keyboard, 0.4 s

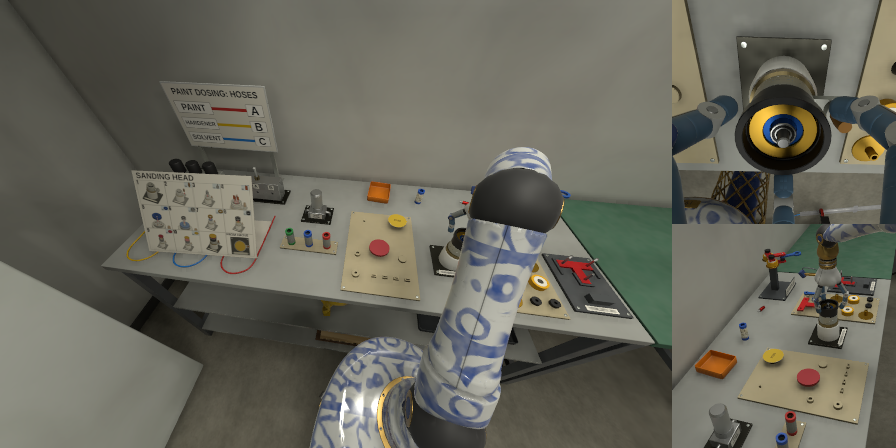R 421 553 462, 1 100 0, 80 0 -59, 80, tips 0 -48 146, 41 24 146, -42 24 147. Base. Head 9 47. Camera 1562, 0 73 68, 100 0 0

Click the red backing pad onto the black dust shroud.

> a2 r19 z7 thumb 0 -2 0 index 1 1 0 middle -1 1 0
